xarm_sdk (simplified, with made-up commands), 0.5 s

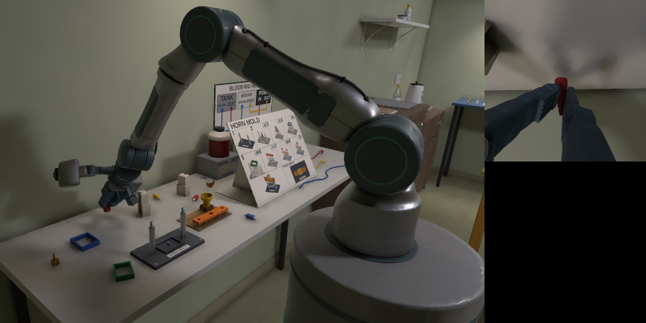R 734 281 51, 64 16 -75, 0 98 20, 10. Base. Camera -284 595 542, 73 -60 -33, -62 -78 5
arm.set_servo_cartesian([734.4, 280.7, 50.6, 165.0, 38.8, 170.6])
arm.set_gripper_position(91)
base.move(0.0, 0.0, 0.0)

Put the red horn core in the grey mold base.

arm.set_servo_cartesian([634.2, 255.1, 97.5, 165.2, 38.3, 168.6])
arm.set_gripper_position(55)
base.move(0.1, 0.2, 0.0)
